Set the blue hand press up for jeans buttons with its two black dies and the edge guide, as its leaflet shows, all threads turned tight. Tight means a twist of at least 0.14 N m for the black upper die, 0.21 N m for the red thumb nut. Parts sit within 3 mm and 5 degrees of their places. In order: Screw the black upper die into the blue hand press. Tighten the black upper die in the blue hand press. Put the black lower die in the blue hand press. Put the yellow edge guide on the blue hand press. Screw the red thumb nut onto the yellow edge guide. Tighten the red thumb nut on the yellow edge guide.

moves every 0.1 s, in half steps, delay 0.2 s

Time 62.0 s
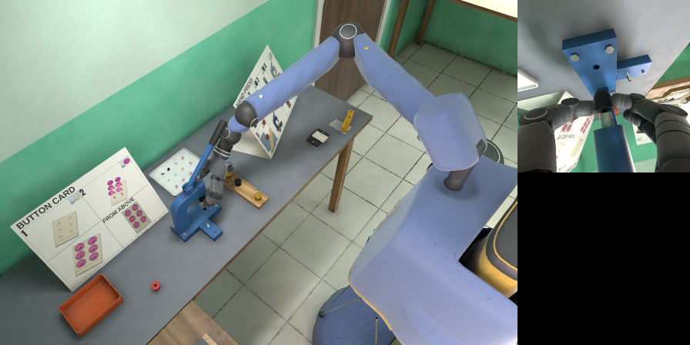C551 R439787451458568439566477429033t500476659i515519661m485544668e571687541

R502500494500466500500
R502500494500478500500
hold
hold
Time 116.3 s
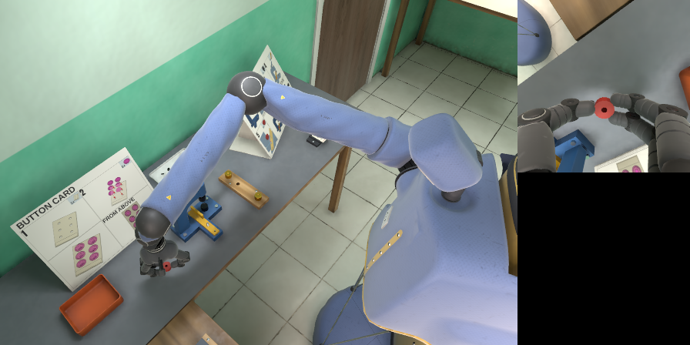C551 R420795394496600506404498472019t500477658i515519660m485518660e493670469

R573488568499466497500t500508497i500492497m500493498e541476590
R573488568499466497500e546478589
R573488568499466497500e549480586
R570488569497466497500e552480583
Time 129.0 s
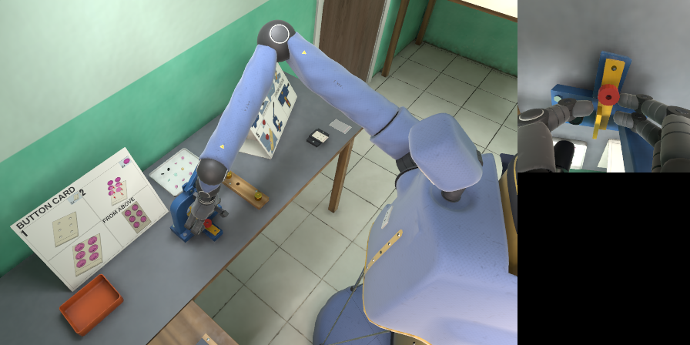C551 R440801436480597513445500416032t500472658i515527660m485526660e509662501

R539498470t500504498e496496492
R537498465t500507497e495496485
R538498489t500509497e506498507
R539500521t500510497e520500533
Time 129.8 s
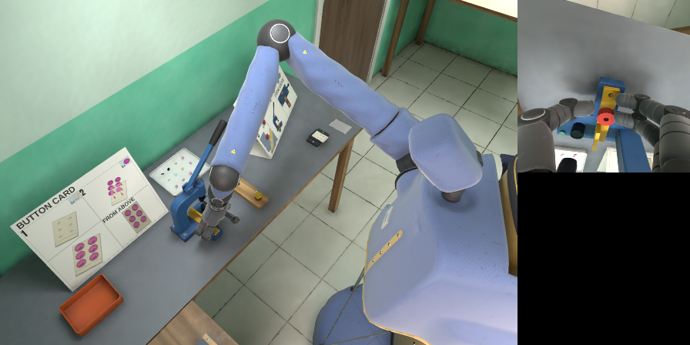C551 R450801434479597513446500416031t500475658i515526660m485530660e512660504

R460498494i500498500e484506481
R475498459e475506463
R503496456
R528494470
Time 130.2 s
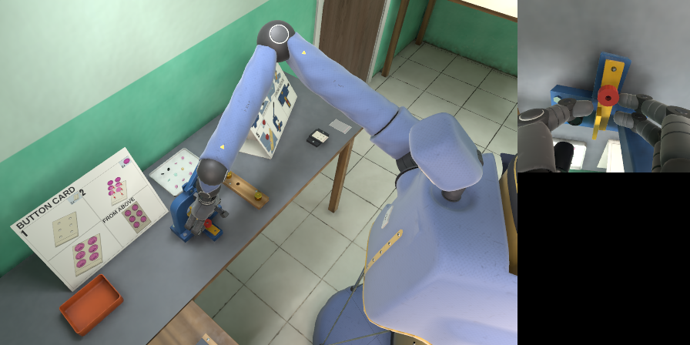C551 R441802436480597513446500416032t500472659i515527660m485526660e509662501

R540496468t500504498
R539496463t500507497
R541496487t500509496
R541498522t500509496e519494528
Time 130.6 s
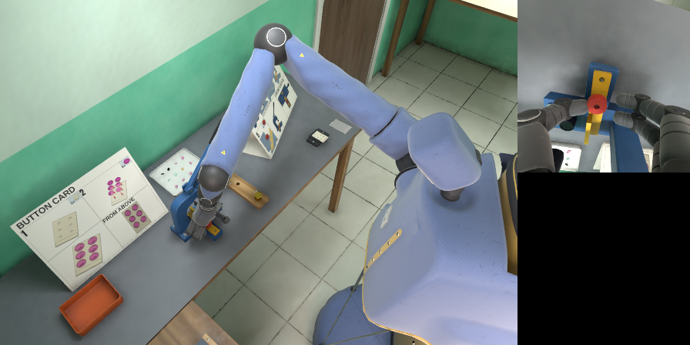C551 R445801431480597513446500416039t500465661i515527660m485526660e509661499

R511498538t500504498
R473498537t500499501
R453500536
R451500529m500496499
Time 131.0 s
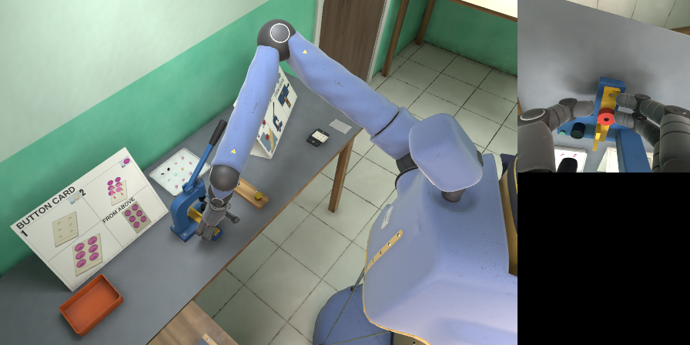C551 R450801434479597513446499416031t500475657i515527660m485530661e512660504

R460498494e485508482
R474498461500498500500t500499500i500496499e476504461
R496496460500486500500
R513494483500474500500
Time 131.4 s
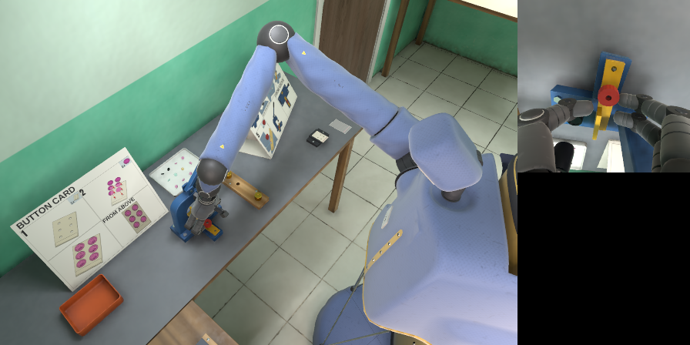C551 R440802436480597513446500416032t500473659i515527661m485526660e509662501

R522496498498470499500
R525496501499468497500t500503499
R524496498499468497500
R520498499499472497500t500503499e515498523
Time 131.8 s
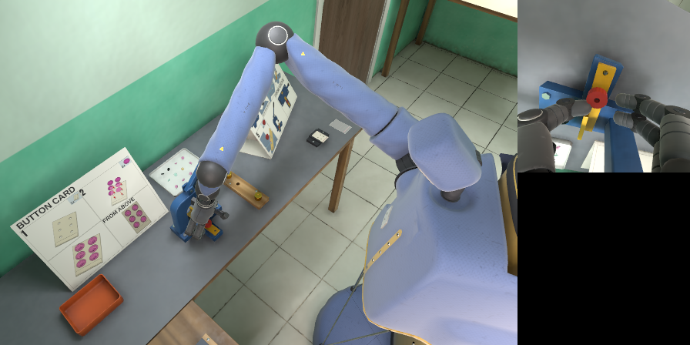C551 R442801434479597509462500407034t500470659i515526660m485526660e512661505

R513498500499482497500
R504498500500494500500t500502499
hold
hold
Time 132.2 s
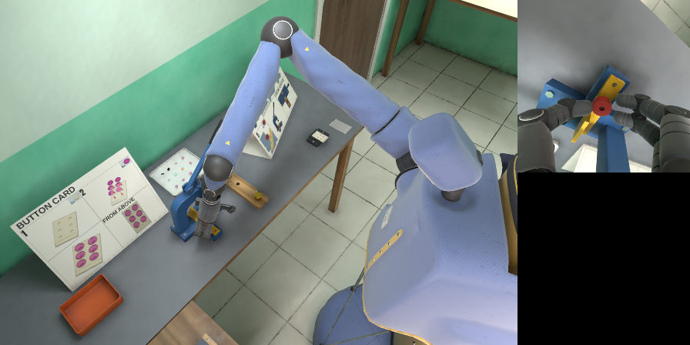C551 R445801434479598504479500402032t500472659i515526660m485526660e514660507

Rt500501499
hold
hold
R503496499
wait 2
Rt500499500
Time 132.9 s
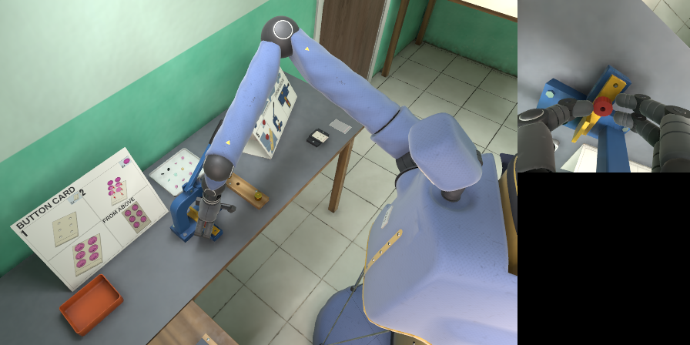C551 R446801434479598504479500402031t500473658i515526660m485526660e515660508

hold
Rt500499501i500495500m500495500
R499496497500504500500
R496496499500506500500i500495500m500495500
Ri500495500m500495500
Ri500495500m500495500
Ri500495500m500495500
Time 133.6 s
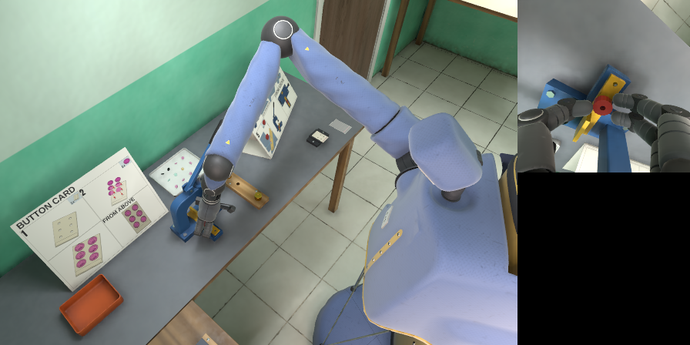C551 R445801434479598505476500403027t500472659i515522660m485521660e514660507

R503496499500504500500i500498500m500495500
R503496499500514500500i500500499m500495500
R501498498500524500500m500498500
R501498498500534500500t500507498i500495498m500497498
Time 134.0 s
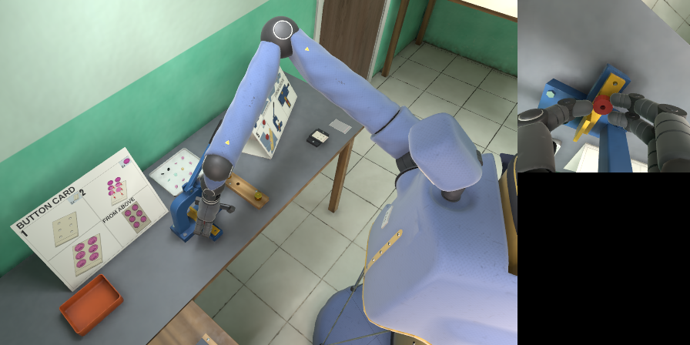C551 R445801434480598505474500404023t500472659i515519661m485516660e514661507

R501498498500538500500t500512495i500491496m500494496e484508481
R501498498500538500500t500513494i500490495m500492495
R501496498500538500500t500510495i500492496
R501496498500540500500t500510495i500492496m500492496
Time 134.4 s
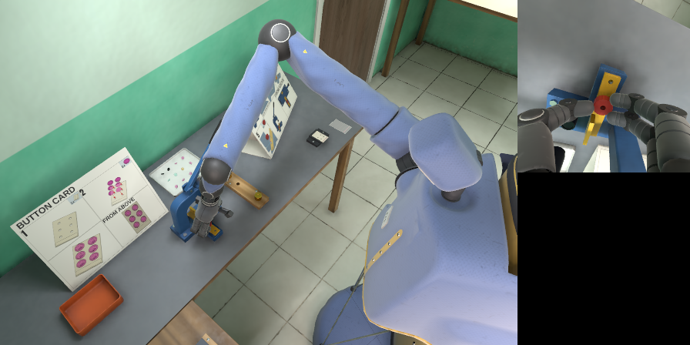C551 R445801434482598510450499413019t500475658i515517660m485515660e511662504

R501496498502540501500t500511495i500491496m500491496e485506477
R501496498502540501500t500512494m500490495
R501496498500534500500
R501496498500524500500
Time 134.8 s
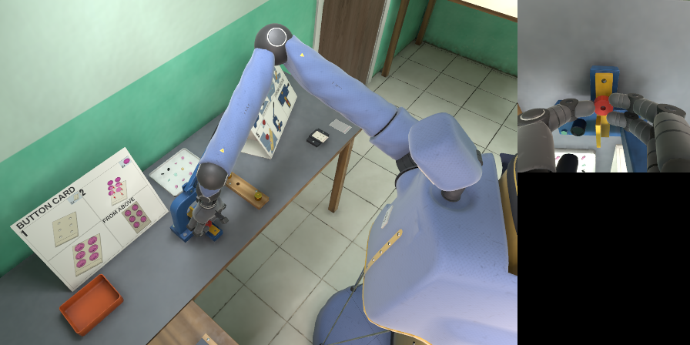C551 R445801434485598515428500431018t500475658i515516659m485515659e508663500

R501496498500516500500
R501496498500514500500
R501496498500516500500
R501498498500498500500
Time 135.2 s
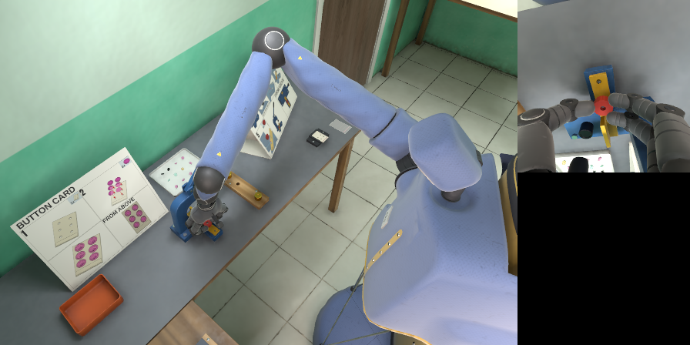C551 R445801434488598517418499443018t500475658i515516660m485515659e507664499

hold
hold
hold
hold
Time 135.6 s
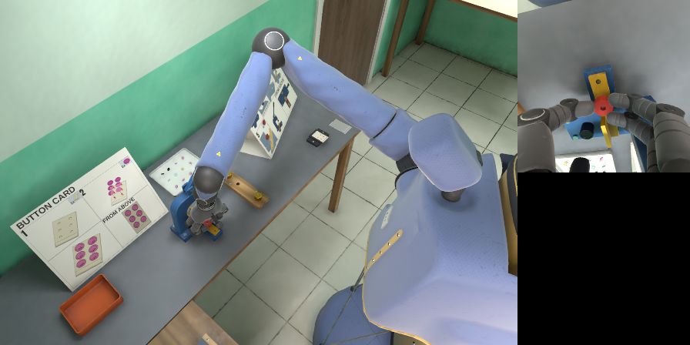C551 R445801434488598517418499443017t500475658i515516660m485515659e507664500

R501496498t500510495i500493496m500492496
R501494498t500504498i500497499m500497499
R501492498t500499500i500501500m500501500
R501486496t500498500i500502500m500502500
R503470497t500497500i500503500m500503500
R507448492t500496500i500504499m500503500
R520426480t500491500i500510496m500512499e523456496
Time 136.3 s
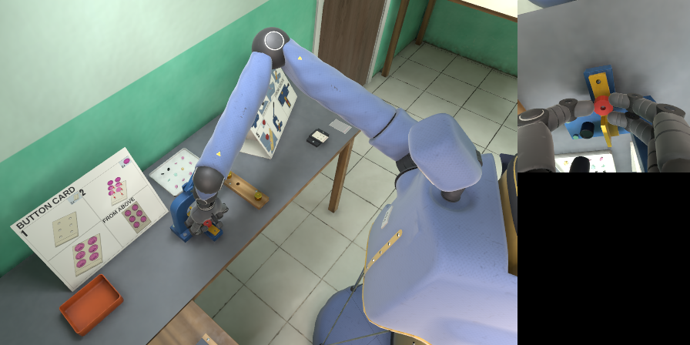C551 R446800434488598517418500443022t500474659i515518662m485518660e508664500

R538420467t500491501i500515498m500515500e524448492
R547428460t500495500i500513500m500512500e521456491
R546434462i500507500e519462490
R540444466e517468489
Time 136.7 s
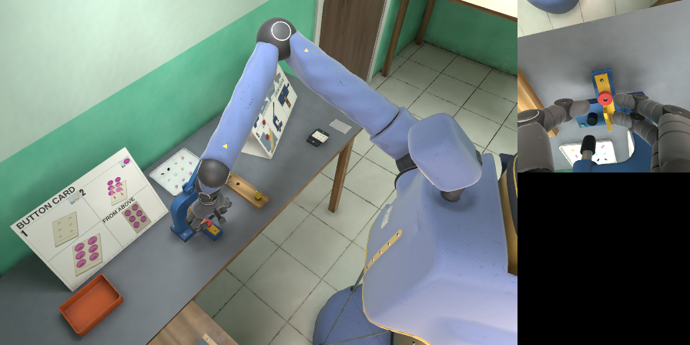C551 R451786430487598517417499444042t500465659i515529660m485530660e513652498

R534456472
R524468481
R516480487
R507488492
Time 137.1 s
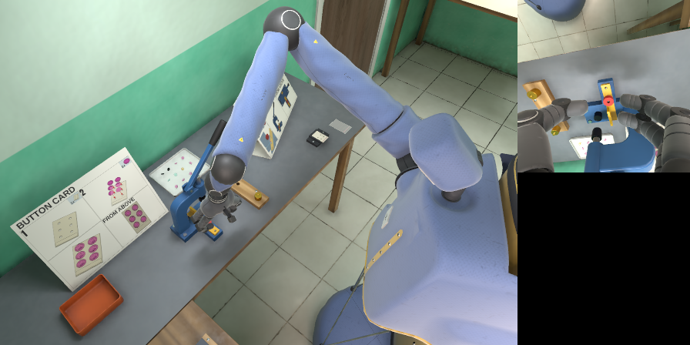C551 R459775423487598517417499444046t500465658i515533660m485533660e517646496

hold
hold
hold
R503498497
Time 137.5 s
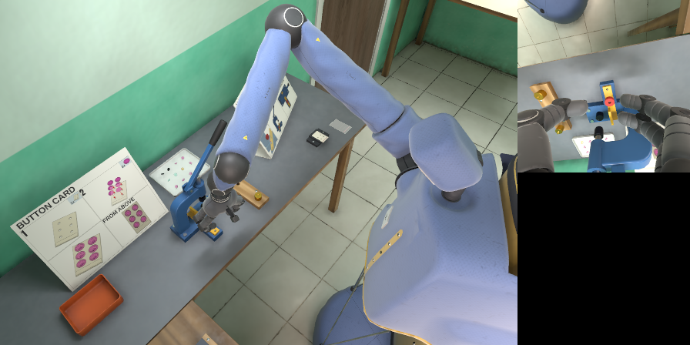C551 R460773422488598517417499444046t500465658i515533660m485533660e517645496

hold
hold
hold
hold
hold
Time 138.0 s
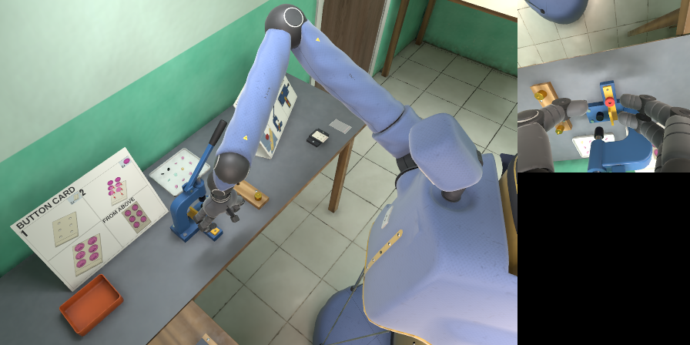C551 R461773422488598517417499444046t500465658i515533660m485533660e517645496

hold
hold
hold
hold
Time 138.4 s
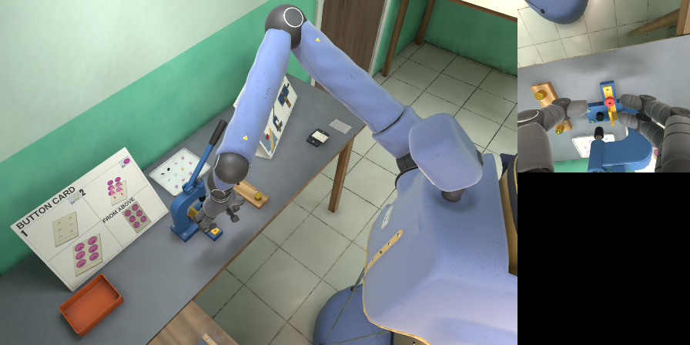C551 R461773422488598517417499444046t500465658i515533660m485533660e517645496

hold
hold
hold
hold
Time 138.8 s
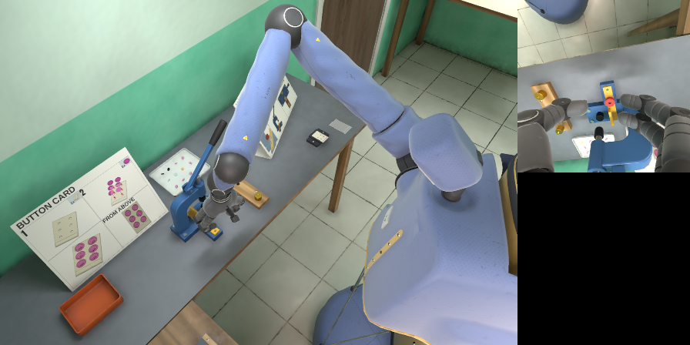C551 R461773422488598517417499444046t500465658i515533660m485533660e517645496

done
